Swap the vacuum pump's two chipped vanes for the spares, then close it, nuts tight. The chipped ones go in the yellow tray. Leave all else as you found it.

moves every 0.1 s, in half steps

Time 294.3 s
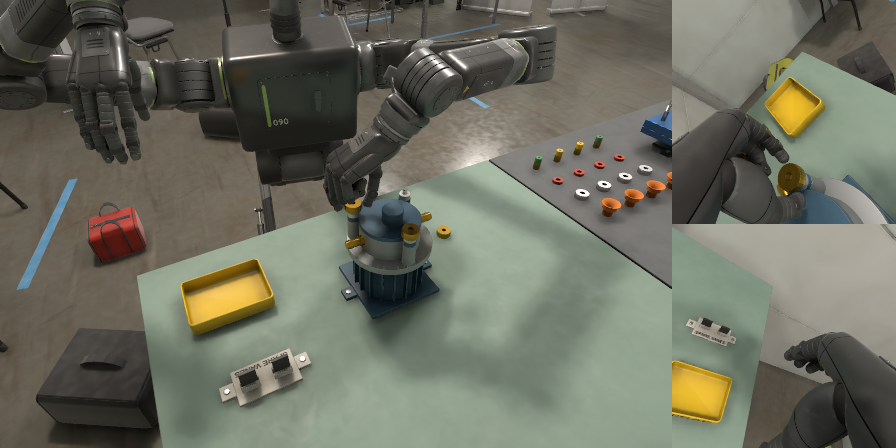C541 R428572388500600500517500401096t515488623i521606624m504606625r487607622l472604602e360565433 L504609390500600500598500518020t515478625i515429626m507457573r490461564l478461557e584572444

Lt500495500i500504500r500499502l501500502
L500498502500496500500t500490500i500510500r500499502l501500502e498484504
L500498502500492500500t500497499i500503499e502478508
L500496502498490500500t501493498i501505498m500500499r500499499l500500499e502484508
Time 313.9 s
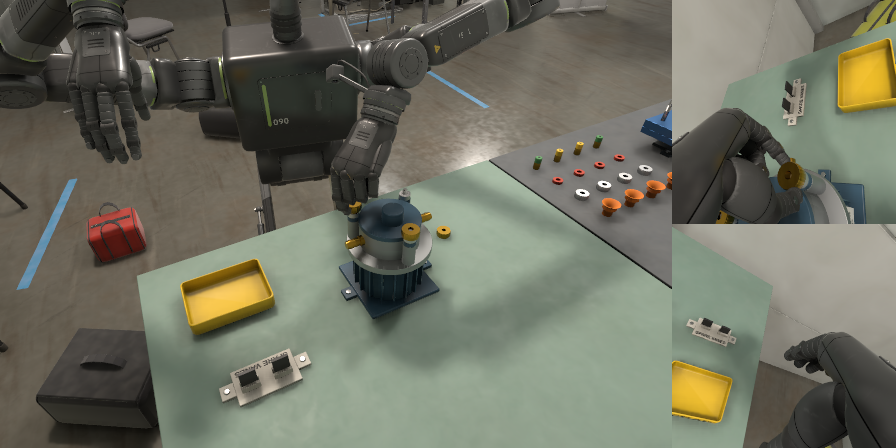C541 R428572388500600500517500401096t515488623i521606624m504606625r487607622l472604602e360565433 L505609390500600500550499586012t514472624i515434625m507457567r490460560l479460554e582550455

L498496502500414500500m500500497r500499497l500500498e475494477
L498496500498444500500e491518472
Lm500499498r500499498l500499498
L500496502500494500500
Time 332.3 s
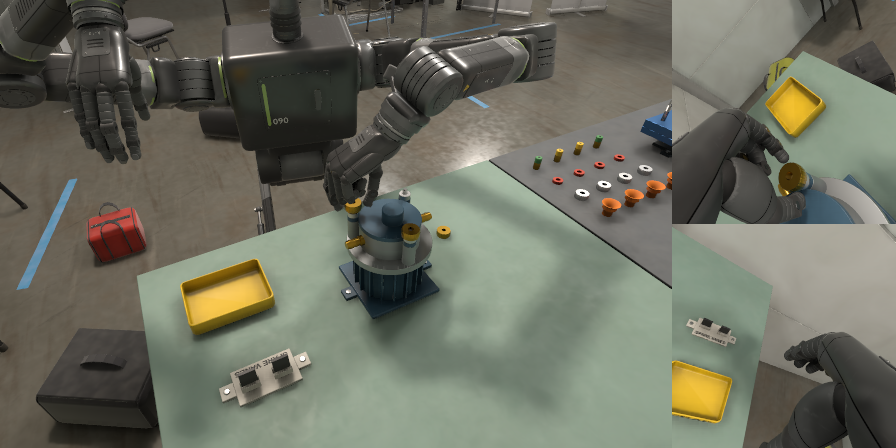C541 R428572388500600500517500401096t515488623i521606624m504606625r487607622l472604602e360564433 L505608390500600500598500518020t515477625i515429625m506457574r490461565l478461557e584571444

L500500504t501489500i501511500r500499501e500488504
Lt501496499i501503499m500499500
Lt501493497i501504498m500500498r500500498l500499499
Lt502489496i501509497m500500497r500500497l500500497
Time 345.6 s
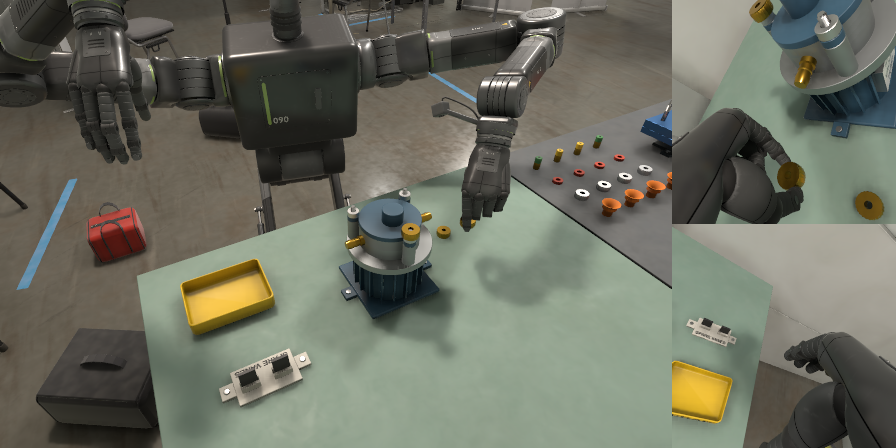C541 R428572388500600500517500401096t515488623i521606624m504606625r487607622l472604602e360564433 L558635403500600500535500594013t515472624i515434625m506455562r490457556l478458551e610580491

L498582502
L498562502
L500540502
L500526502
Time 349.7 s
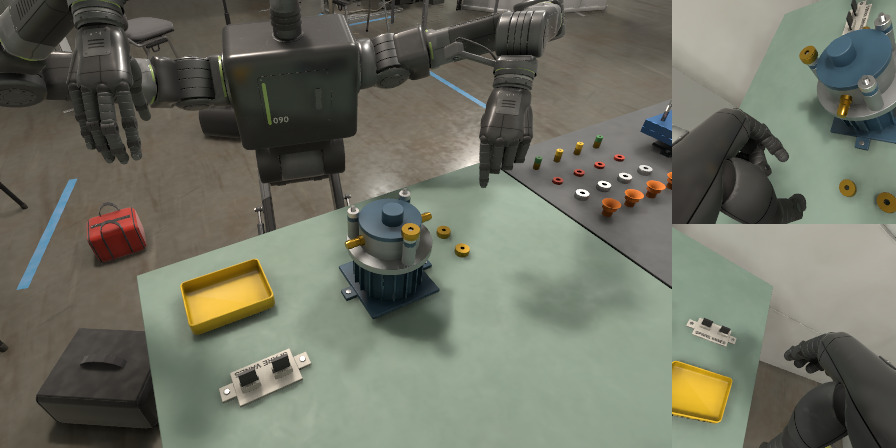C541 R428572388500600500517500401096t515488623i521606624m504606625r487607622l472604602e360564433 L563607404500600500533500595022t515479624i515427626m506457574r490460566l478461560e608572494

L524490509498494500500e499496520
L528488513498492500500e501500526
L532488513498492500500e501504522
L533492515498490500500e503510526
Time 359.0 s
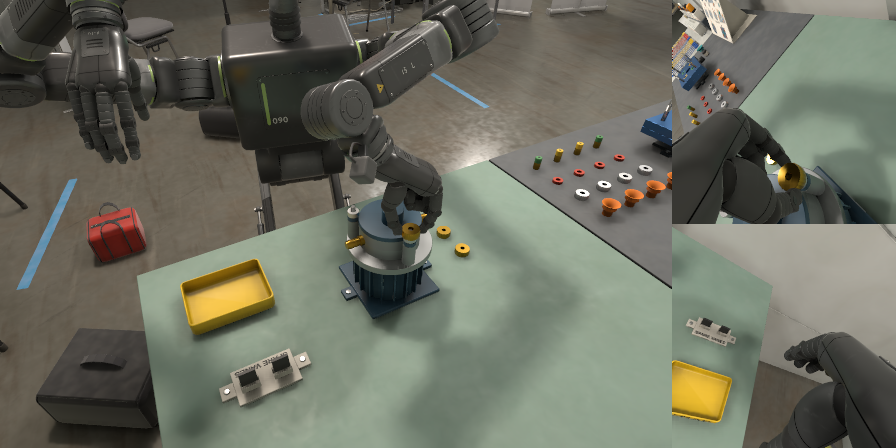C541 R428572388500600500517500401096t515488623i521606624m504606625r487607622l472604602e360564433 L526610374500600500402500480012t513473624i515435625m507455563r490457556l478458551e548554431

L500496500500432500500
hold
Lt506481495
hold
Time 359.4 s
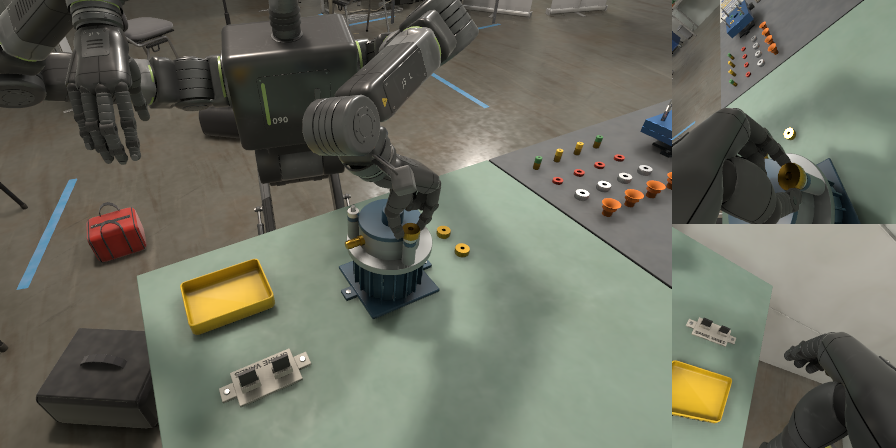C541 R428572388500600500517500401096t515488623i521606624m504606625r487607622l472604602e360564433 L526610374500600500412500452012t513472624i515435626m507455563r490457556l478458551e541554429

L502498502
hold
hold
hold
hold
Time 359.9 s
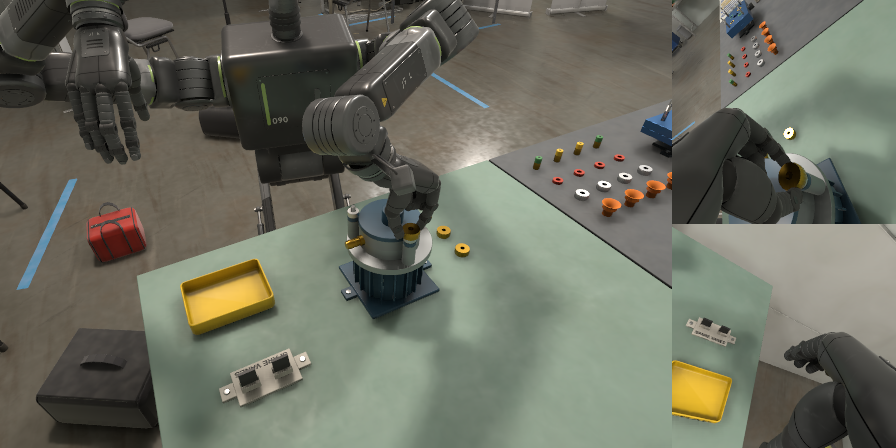C541 R428572388500600500517500401096t515488623i521606624m504606625r487607622l472604602e360564433 L526610374500600500412500452012t514472624i515435626m507455563r490457556l478458551e542554429

L502498500500506500500t503490498i502510498
L502496498500520500500t500499500i500501500
L502496498500558500500t500501500i500499500
L502498500498596500500t500502500i500499500e553462536
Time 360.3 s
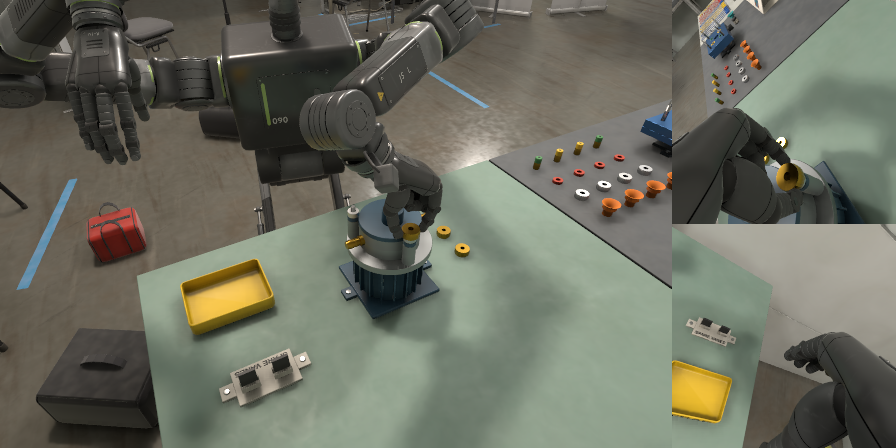C541 R428572388500600500517500401096t515488623i521606624m504606625r487607622l472604602e360564433 L526610373500600500403500475015t514474625i515433626m507455563r490457556l478458551e544553430

L502498502500620500500t500502500i500499500
L502496504500624500500t500503500i500498500e582468551
L502496504500622500500t500504499i500496499m500501504r500502503l501502502
L500496504500624502500t501503500m500502507r500501503l500501503e600498556
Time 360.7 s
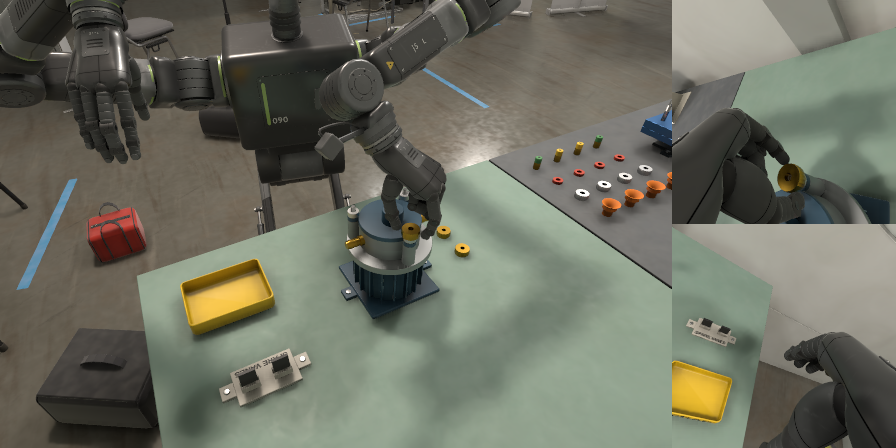C541 R428572388500600500517500401096t515488623i521606624m504606625r487607622l472604602e360564433 L526610373500600500417500556020t514478624i515430625m507456565r490458557l478459552e560546440

L500498502500622502500t501501500m500502507r500502506l501502505
L500498502500620500500m500500506r500501504l500501504e602532554
L502498502498620500500m500499505r500500502
L502498502498616502500r500500502l500500502e582554541
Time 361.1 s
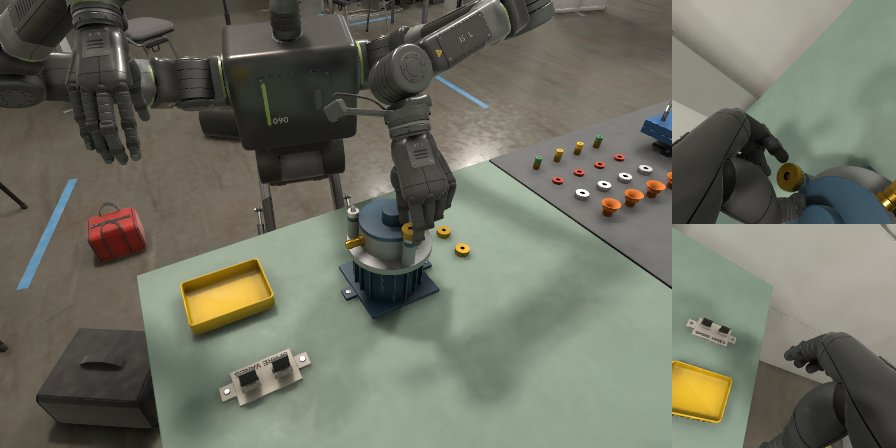C541 R428572388500600500517500401096t515488623i521606624m504606625r487607622l472604602e360564433 L526610373501600500485500599021t514478624i515428625m507457573r490459562l478460557e579552450

L504498502500606502500
L504498500500600502500r500500502l501500502
L502498500500598502500r500500502e536576495
Re500500500 L502500500500598502500e523598475
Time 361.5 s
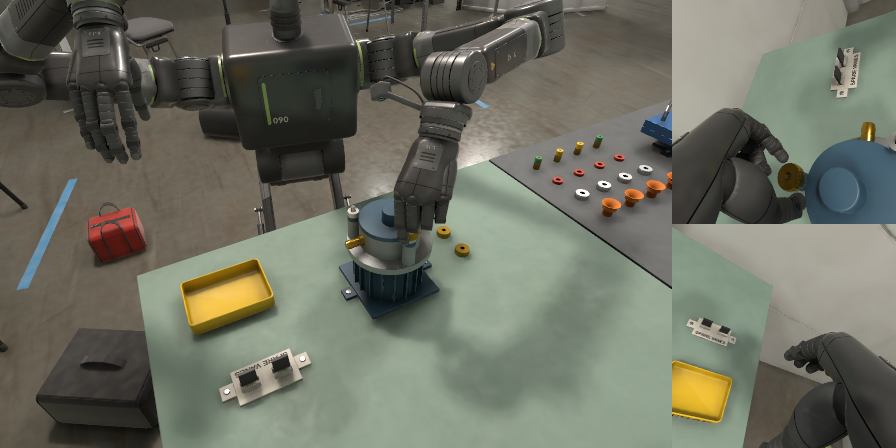C541 R428572388500600500517500401096t515488623i521606624m504606625r487607622l472604602e360564433 L526609373500600500552500586021t514478624i515428625m507457574r490459565l479461559e590564453

L502500500500600500500l500500501e506610458
L504502502500604500500r500501501
L502498502500610500500
L500498502500614500500
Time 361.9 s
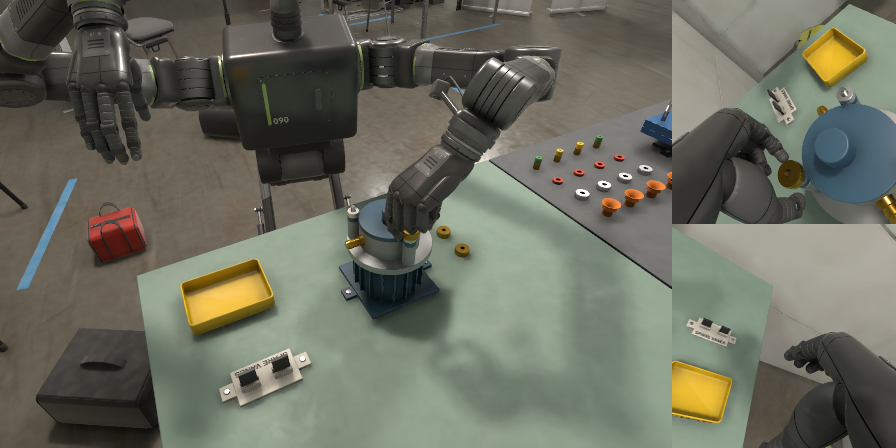C541 R428572388500600500517500401096t515488623i521606624m504606625r487607622l472604602e360564433 L527609373500600499595500531021t515478624i515428625m507457574r490460566l479461560e588580445

L498498502500620500500
L498498502500594500500e424500437
L498498502500550500500
L500498504500514498500
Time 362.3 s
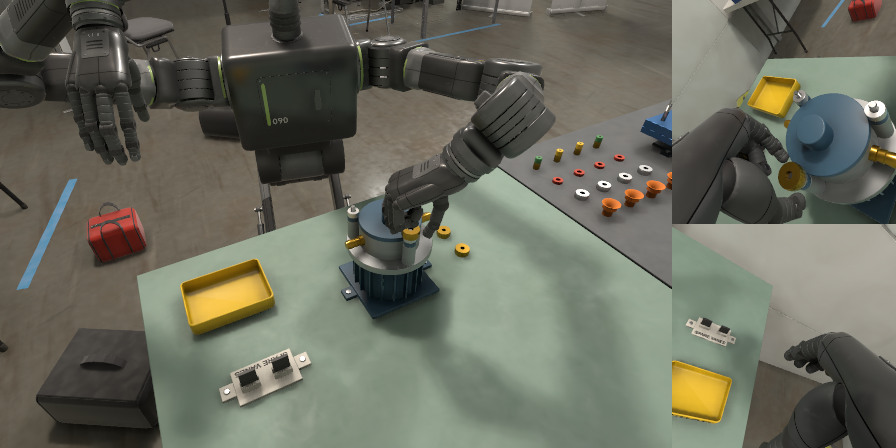C541 R428572388500600500517500401096t515488623i521606624m504606625r487607622l472604602e360564433 L526610373499600499598501479021t515478624i515428625m507457574r490460566l479461560e575582434

hold
hold
L502498500500496500500t500497500i500503500
L500498500500494500500t500491500i500508500
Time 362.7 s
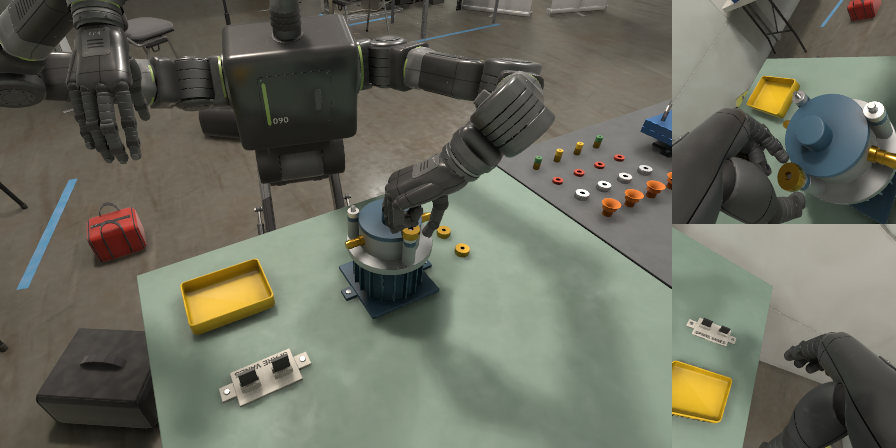C541 R428572388500600500517500401096t515488623i521606624m504606625r487607622l472604602e360564433 L526610373500600500598500480018t515477624i515430625m507457574r490460566l479461560e575582434

L500498502500490500500t501488500i501511500
L500498502500482500500t500498500i500502500
L502498502500446500500t501495498i501505498m500500499r500500499l500500499
L502500502500406500500t502490497i502509497m500500497r500500497l501500497e568492559
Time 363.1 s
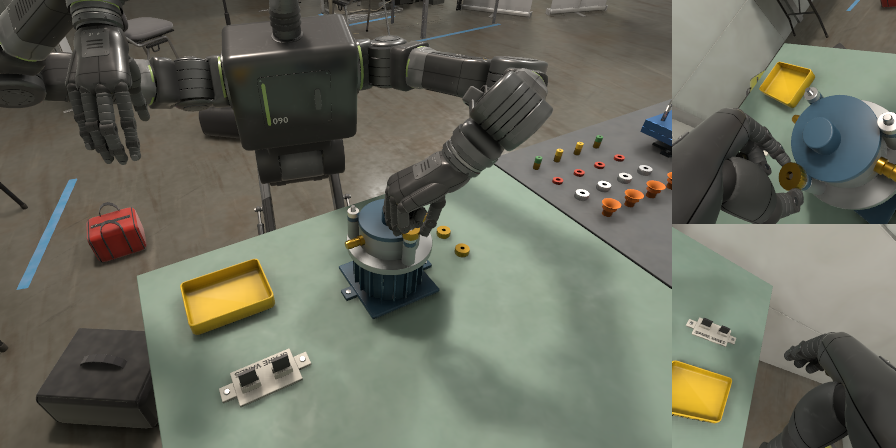C541 R428572388500600500517500401096t515488623i521606624m504606625r487607622l472604602e360564433 L526610373500600500600500505013t514473624i515434625m507457573r490460565l479461559e579582436

L504498504500386500500t502489497
L502496506498386500500t503489497i501510497m500500497r500500497l501500497e557464568
L500496504498390502500m500500497r500500497
L498496504498396502500t504490498m500500497r500500497l500500498e519448539
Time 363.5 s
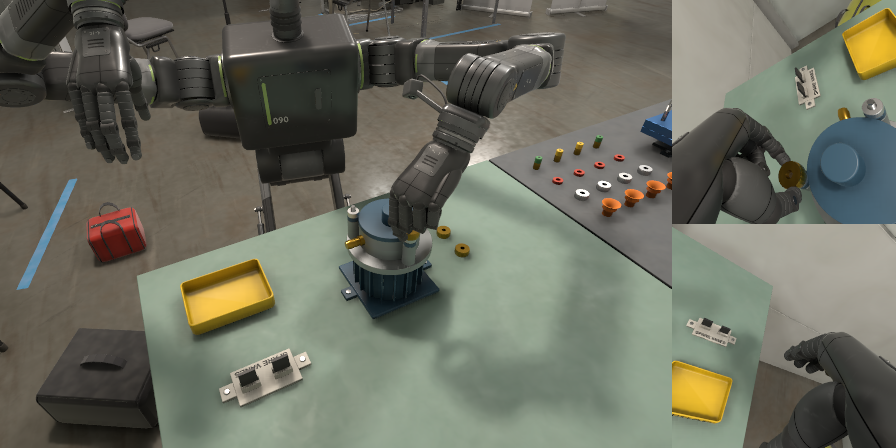C541 R428572388500600500517500401096t515488623i521606624m504606625r487607622l472604602e360564433 L527610373500600500569500572012t513472624i515434625m507457569r490460561l479460556e591576449

L498498504500400502500m500500497r500500497l500500498
L498496504500398500500
L498496504500396500500i501510498m500500497r500499497l500499498
L496496502498390500500e451446472
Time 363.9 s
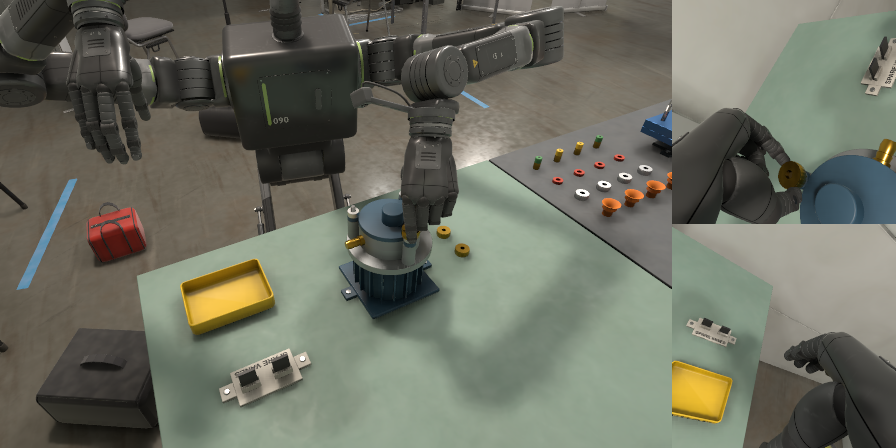C541 R428572388500600500517500401096t515488623i521606624m504606625r487607622l472604602e360564433 L527610373499600501507499600012t514472624i515434625m507456566r490460558l479460553e589567451

L496498502498382500500m500500497l500499498
L498496500500376498500e412448445
L498498500500374498500t504489497m500499498r499499499l500499499e398450442
L498496500500374498500e394458446
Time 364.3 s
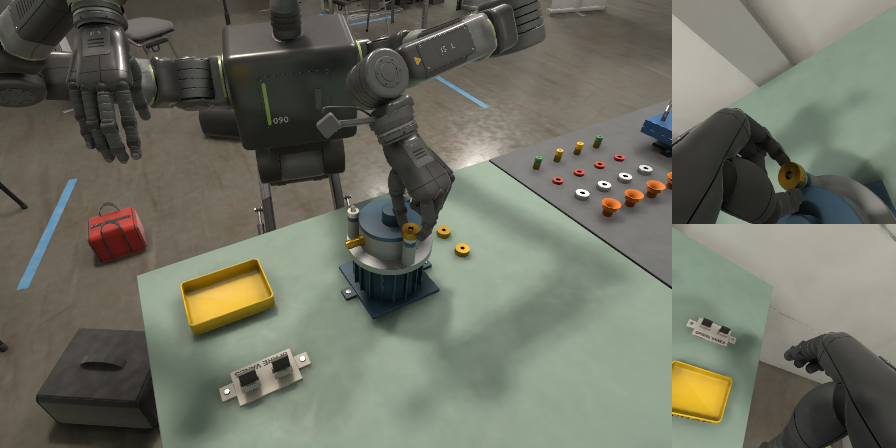C541 R428572388500600500517500401096t515488623i521606624m504606625r487607622l472604602e360564433 L526610373499600500431499573012t513472624i515434625m507456563r490459557l478459551e574557442

L498498500500376498500e390468450
L498498500500376498500m500499500r500498499e380468455
L500496500500374498500e383482459
L500496500500372498500
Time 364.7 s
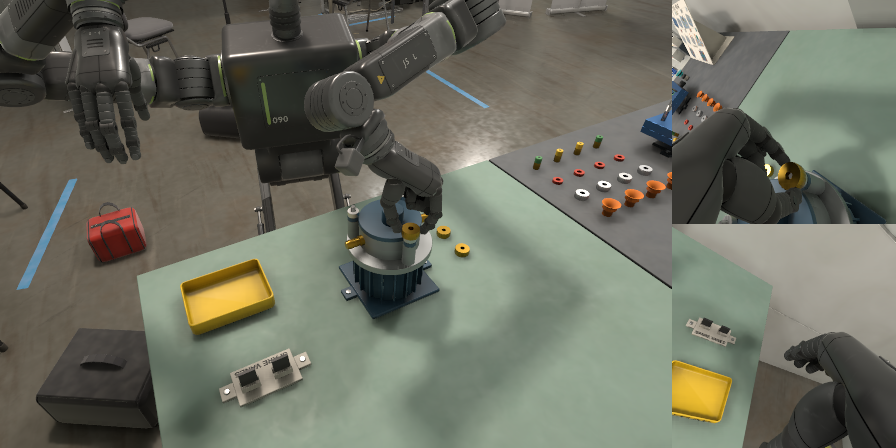C541 R428572388500600500517500401096t515488623i521606624m504606625r487607622l472604602e360564433 L526609374500600499400500497013t513472624i515434625m507455563r490457556l478458551e553551434

L502498500500378500500e411524461
L502498500500416500500t506489497e437514478
L502496500
L502496500500492500500
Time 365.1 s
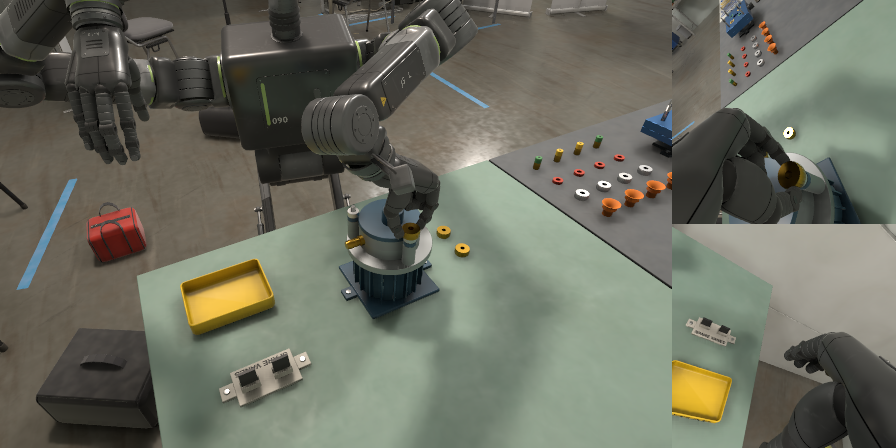C541 R428572388500600500517500401096t515488623i521606624m504606625r487607622l472604602e360564433 L526610374500600500412500452013t514472624i515433625m507455563r490457556l478458551e541554429

hold
hold
L502498502
hold
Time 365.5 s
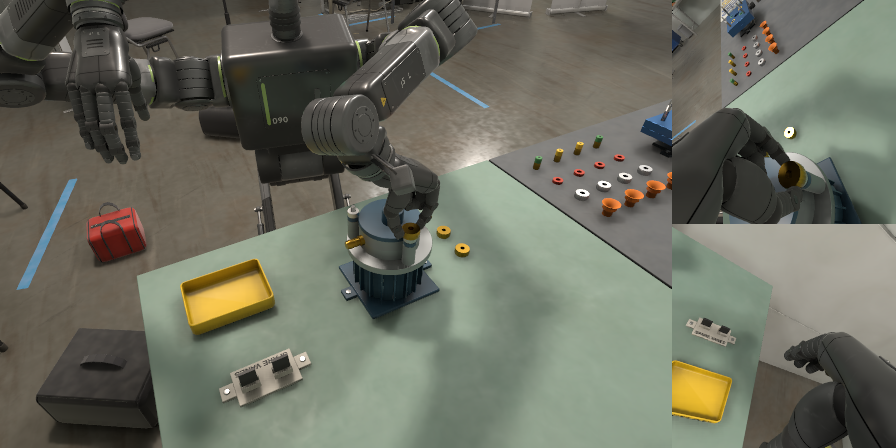C541 R428572388500600500517500401096t515488623i521606624m504606625r487607622l472604602e360564433 L526610374500600500412500452013t515472624i515433625m507455563r490457556l478458551e541554429

hold
hold
L502498502
Lt503490498
hold
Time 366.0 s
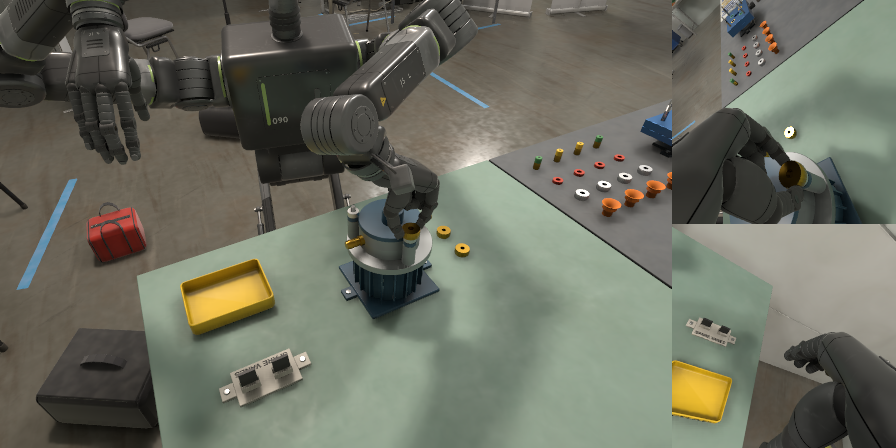C541 R428572388500600500517500401096t515488623i521606624m504606625r487607622l472604602e360564433 L526610374500600500412500452013t516472624i515433625m507455563r490457556l478458551e541554429

hold
L504498500500508500500t501492498i501508498
L504496498500522500500t500497499i500503499
L504496498500558500500t500501500i500499500
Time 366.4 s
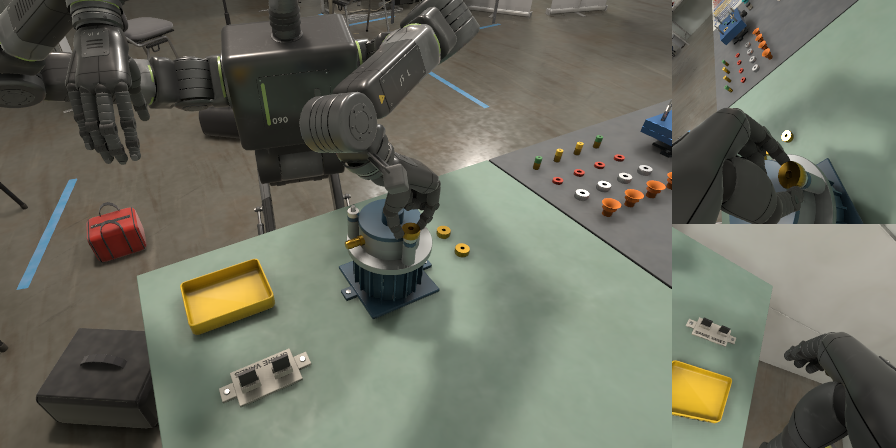C541 R428572388500600500517500401096t515488623i521606624m504606625r487607622l472604602e360564433 L526609373500600500408500460014t515472624i515432625m507455563r490457556l478458551e542553430

L504498498498596500500t501501500i500499500e553462536
L504498502500620500500t501502500i500499500
L502496504500624500500t500502500i500498500e582468551
L502496504500622500500t499502500i500497500
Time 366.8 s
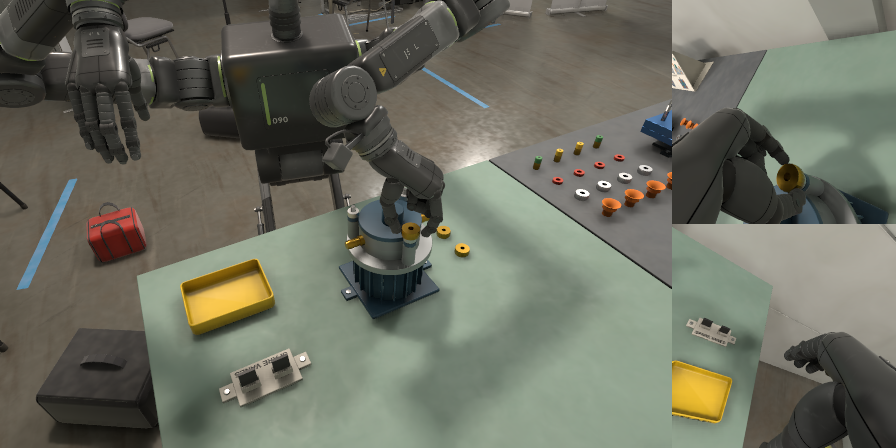C541 R428572388500600500517500401096t515488623i521606624m504606625r487607622l472604602e360564433 L526609373500600500407500537018t516475624i515431625m507455563r490457556l478458551e555547437

L500498504500624500500t499502500i500498500e600498556
L502498504500624500500t500501500
L502498502500624500500t500501500m500501503r500502502l500501502e604532554
L502498502500618502500t500501500m500502507r500501504l501502503
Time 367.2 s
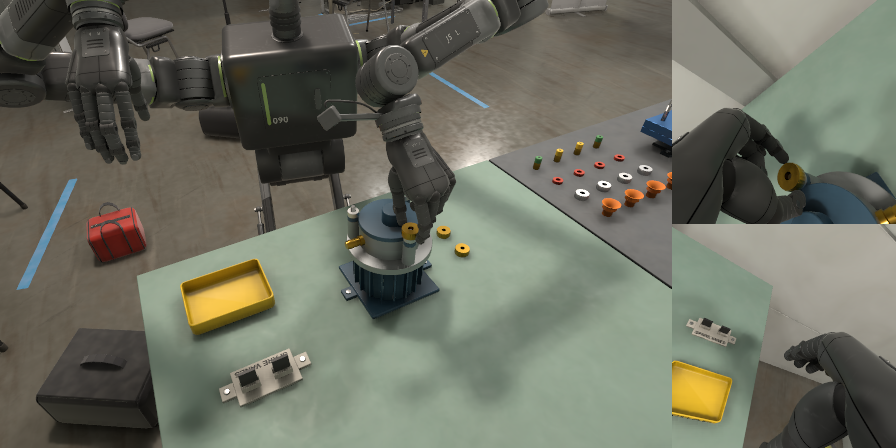C541 R428572388500600500517500401096t515488623i521606624m504606625r487607622l472604602e360564433 L526609373501600500456500590019t515476624i515429625m507455564r490458556l478459552e574549448

L502498502500614502500m500502507r500503504l501502505
L502500502500608502500m499500506r500501505l501501504e567558531
L502498500498602502500m499500502r500500504l500500503
L500498500500598502500m500500502r500500504l500500503e536576495
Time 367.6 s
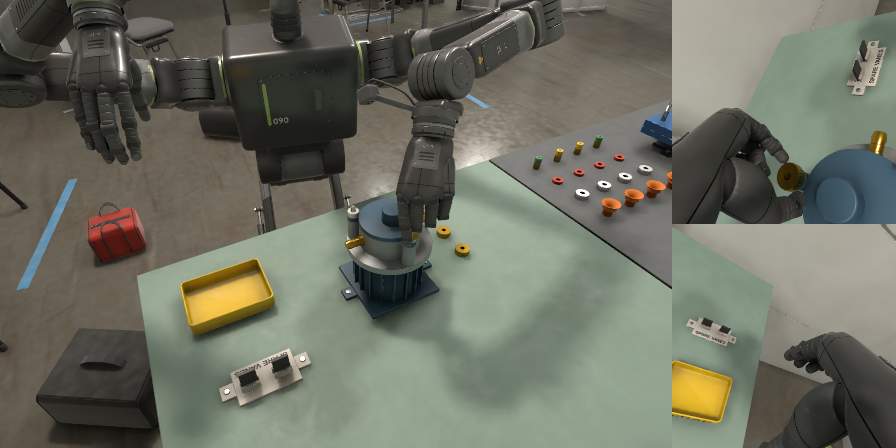C541 R428572388500600500517500401096t515488623i521606624m504606625r487607622l472604602e360564433 L526609373501600500536500593019t515477624i515429625m506457571r490459563l479460557e588559454

Re500498500 L500498500500598502500m500500502r500500502e527602475
L502500502500602502500m500500502r500500502e508612458
L504502502500606500500m500499502r500500502l500500501
L502500502500610500500
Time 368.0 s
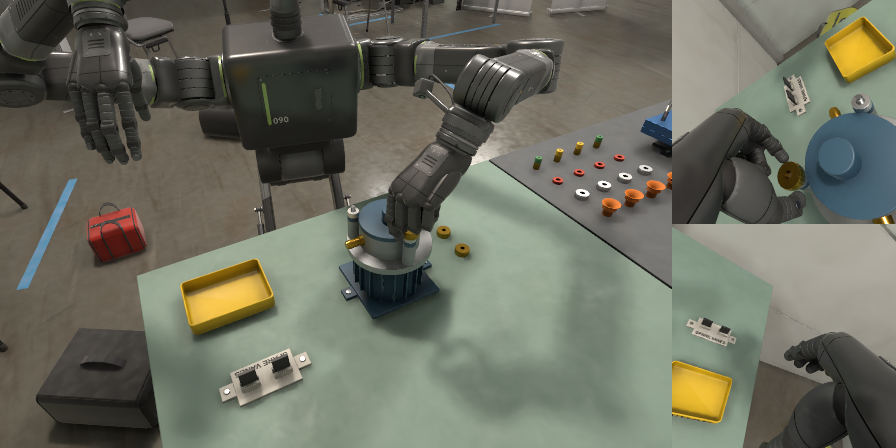C541 R428572388500600500517500401096t515488623i521606624m504606625r487607622l472604602e360564433 L527610373500600500588500548020t515477624i515429625m506457573r490460566l478461559e590578447

L500498502500614500500
L498498502500620500500
L498498502500594500500
L498498502500550500500
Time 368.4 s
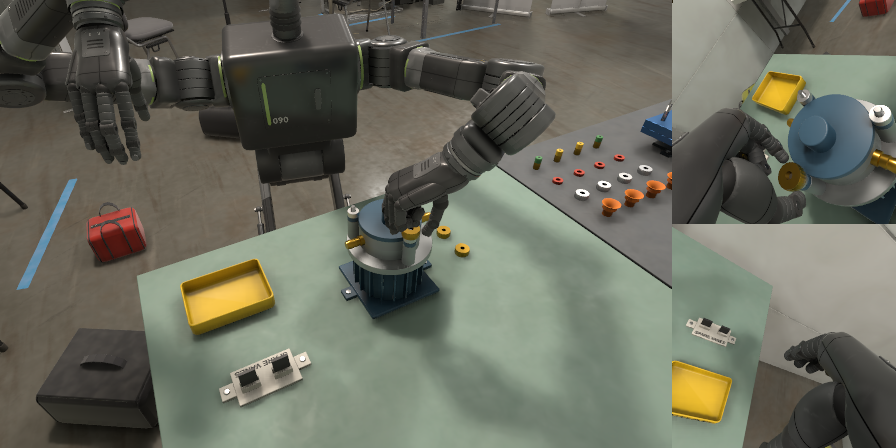C541 R428572388500600500517500401096t515488623i521606624m504606625r487607622l472604602e360564433 L526609373499600500598501481020t515477624i515429625m506456574r490460566l478461560e577582435

hold
L502498504500502498500
hold
Lt499497500i500503500
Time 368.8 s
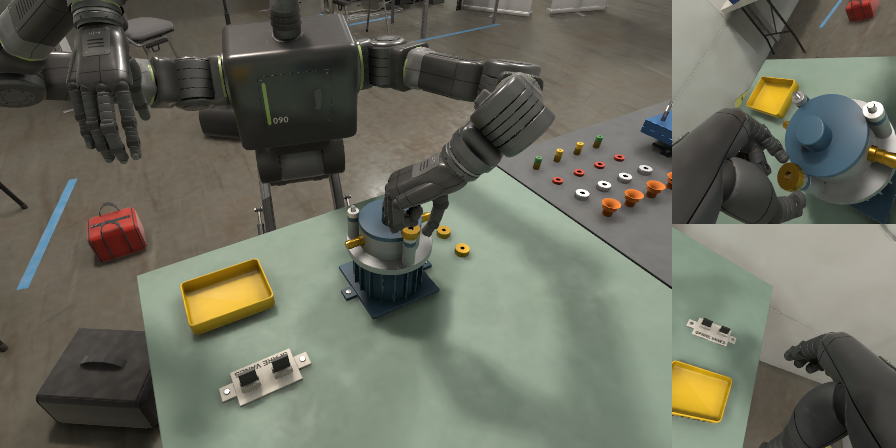C541 R428572388500600500517500401096t515488623i521606624m504606625r487607622l472604602e360564433 L526609373500600500598500479020t515477624i515429625m506456574r490460566l478461560e575582433

L500498502500496500500t500492500i501509500e502492502
L500498502500494500500t500496500i501505500
L502496504500490500500t501496499i501505499m500500499r500500499l501500499
L502498502500478500500t501492498i501508498m500500497r500500497l501500497
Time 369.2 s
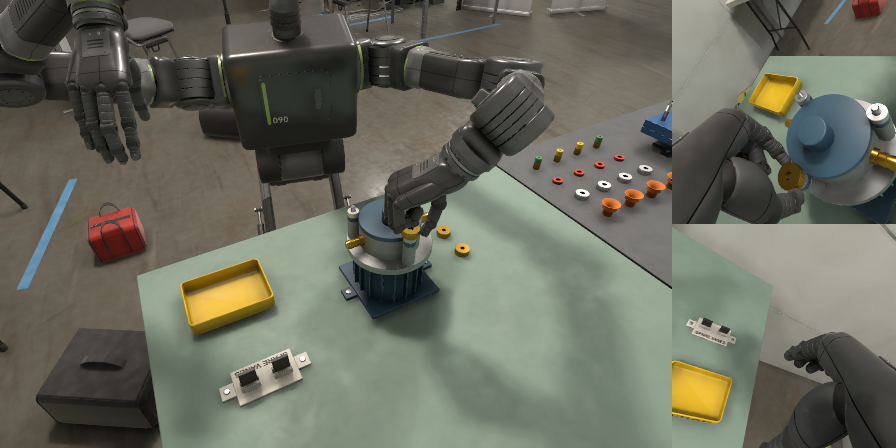C541 R428572388500600500517500401096t515488623i521606624m504606625r487607622l472604602e360564433 L526609373500600500599500484014t515473624i516434625m506456573r490460566l479461559e576581434

L502498502500440500500t501489497i501510497
L502498502500404500500m500500497r500500497l501500497e570494561
L502496504498386500500t502488497i501510497m500500497r500500497
L502496504498386502500t502489498m500500497r500500497l500500498e554464564
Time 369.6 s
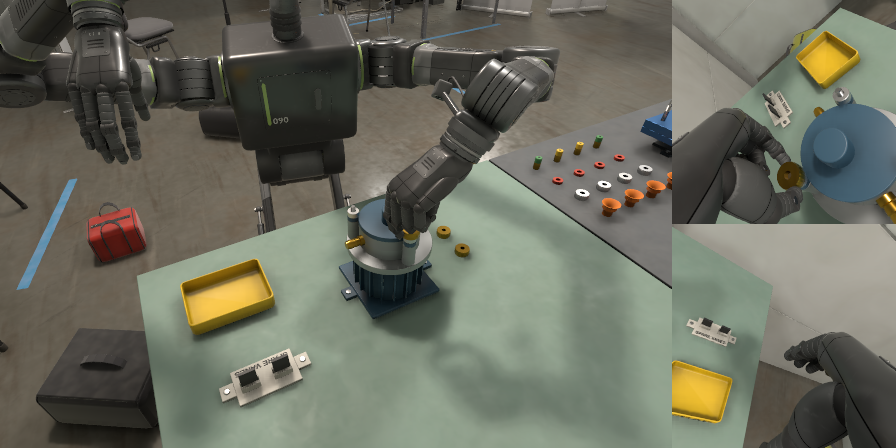C541 R428572388500600500517500401096t515488623i521606624m504606625r487607622l472604602e360564433 L526610373501600500590499544012t514472624i516434625m507456569r490460562l479461556e587580443

L500496502498390502500t502490498i501511497m500500497r500500497l500500498
L500496502498398502500e517450537
L500498502500398500500m500500497r500499497l500499498
L500496502500398500500
